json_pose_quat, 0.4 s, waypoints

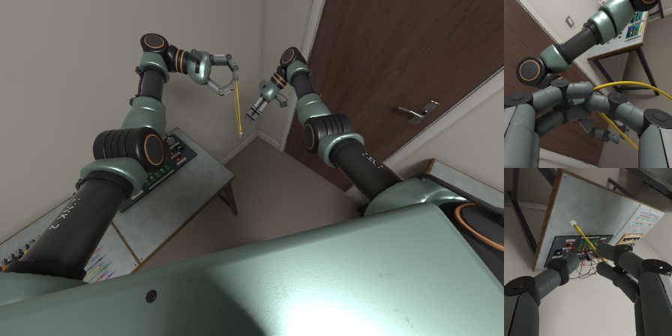R 641 -128 330, -18 68 -71, -81 30 50, 17, tips 0 -18 146, 12 16 146, -12 16 147. L 620 -83 500, -30 -91 -27, -68 41 -61, 0, tips 0 6 130, 12 -3 130, -12 -3 131. Base. Camera 122 -15 812, 49 -11 -86, -22 -98 0
{"right": {"position": [0.641, -0.128, 0.330], "rotation": [0.101, -0.463, 0.800, 0.368], "gripper": 0.017, "thumb": [0.000, -0.018, 0.146], "index": [0.012, 0.016, 0.146], "middle": [-0.012, 0.016, 0.147]}, "left": {"position": [0.620, -0.083, 0.500], "rotation": [0.339, 0.223, -0.767, 0.497], "gripper": 0.000, "thumb": [0.000, 0.006, 0.130], "index": [0.012, -0.003, 0.130], "middle": [-0.012, -0.003, 0.131]}, "base": [0.000, 0.000, 0.000]}

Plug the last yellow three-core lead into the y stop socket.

{"right": {"position": [0.641, -0.129, 0.329], "index": [0.012, 0.016, 0.147], "middle": [-0.012, 0.017, 0.147]}, "left": {"thumb": [0.000, -0.009, 0.118], "index": [0.012, 0.009, 0.122], "middle": [-0.012, 0.008, 0.123]}}
